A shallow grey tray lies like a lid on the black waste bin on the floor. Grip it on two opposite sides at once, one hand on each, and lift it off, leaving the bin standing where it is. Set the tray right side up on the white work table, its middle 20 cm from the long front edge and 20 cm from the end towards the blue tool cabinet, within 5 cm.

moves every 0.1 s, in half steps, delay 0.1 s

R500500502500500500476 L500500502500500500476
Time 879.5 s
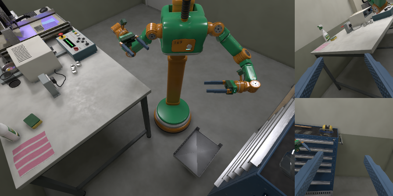C553 R487625417560510421420497439080e462666478 L571670395401507511513534593080e629657439

R498506490502502500500 L504496501
R494516471504506501500 L510490500502500500500
R492528447507512503500 L517482495504498499500
R490538427511518502500 L523478491506496499500
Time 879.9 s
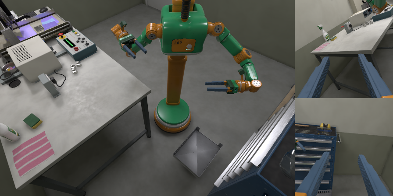C553 R486627412558512419419498442056e462666478 L572669395401507511513533593056e630656438

R490544416515522503500 L530474488507494496500
R495548411517524505500 L537472482509490496500
R503546412521524504500 L544472475511486496500
R514544414525524503500 L550474466515480493500
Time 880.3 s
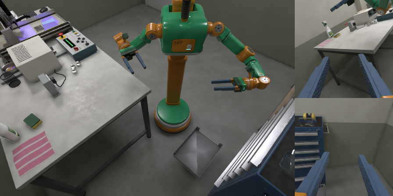C553 R485638390544525414411503455056e457661475 L581662390401511504506525596056e632651438

R528538427527522503500 L555480461517476493500
R540526445527518503500e455408446 L559488460517474493500
R540514464523514502500e462394454 L552494465515476493500
R525508483516512499500e478410472 L540498474511480494500
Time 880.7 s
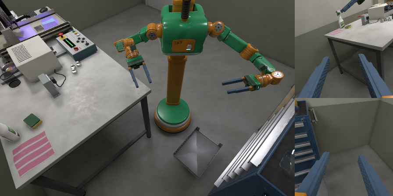C553 R492644378534541415406509467056e449648467 L592659381402517489492514599056e634647436

R515506495514508497500e496468470 L529502482509484494500
R517504495511506496500e513514451 L526502485507486496500
R529506490514506497500e525532428 L531502480509482494500
R546510487520508496500 L546504473513476491500
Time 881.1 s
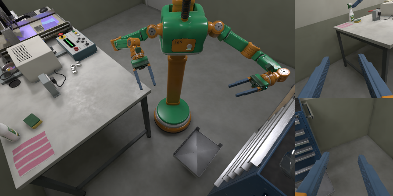C553 R497645375530549418405514474056e447638459 L599660377405521479480508598056e634644436

R562510484524514495500 L557502470515472491500
R569510480524518497500 L562502472514470489500
R571510480524522497500e576486401 L562500475514470489500
R571514480522526496500e583478416 L558498483512470489500
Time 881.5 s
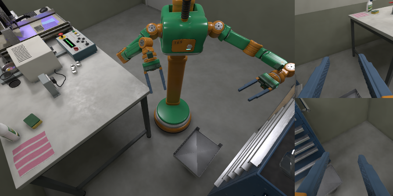C553 R510647370522563425403519487056e459642436 L611660370413532463461500592056e635640435

R569516480520530496500e586470430 L553496488512472487500
R566516483518532497500e577464448 L547492491510476488500
R562516484514532497500e576458461 L544492493508478490500
R560518486513532495500e576460471 L540492496508478490500
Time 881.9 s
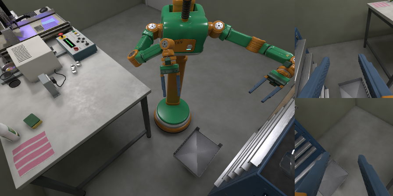C553 R526650365506573432403520513056e477635420 L623659366425543450443497582056e638636438

R559518488511530496500e577460479 L535490499508480490500
R555516491509528496500 L531490502506482491500
R548514495507526496500e573466496 L525490505505484493500
R540514498507522496500 L520492506503488493500
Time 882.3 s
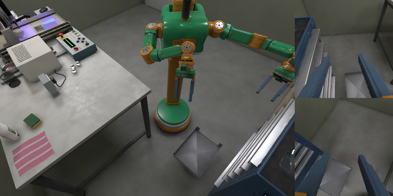C553 R538654362491578438409518537056e495627414 L631658365436551442431497573056e640633442

R530512498506518497500 L513492506501490496500
R524510499503512495500 L509494504501492496500
R516508501503508495500 L505496505
hold
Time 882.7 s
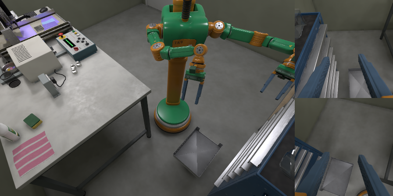C553 R545656361483580443414517549056e508623415 L635656366443554439426499568056e642632445

R500502502500500498500 L496498503500500500500
hold
hold
hold
hold
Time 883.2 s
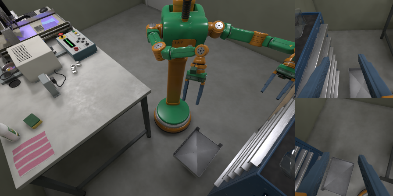C553 R545656361483581443415517550056e509623415 L635656366443555439426498568056e642632445

R495500505 L493498507
R495500507
hold
L495500505
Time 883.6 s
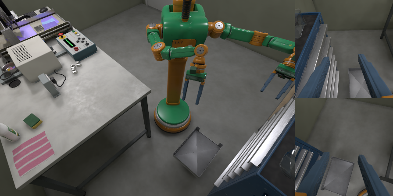C553 R545656362484581443415517549056e509623415 L635656366443555439426499568056e642632446

hold
hold
R496500503 L496500503
R496504503e504506501 L496504503e497508494
R496512503e504512501 L496512503e497512496
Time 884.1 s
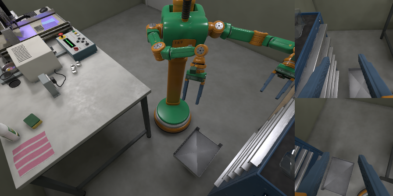C553 R545656361484581443415517550056e509623415 L635656366443554439426498568056e642632446

R498518502e504518501 L496518503e499520496
R498524502e504524501 L497524505e499528496
R496530503e504532501 L497530505e499534496
R497538505e504538501 L496536503e497538496
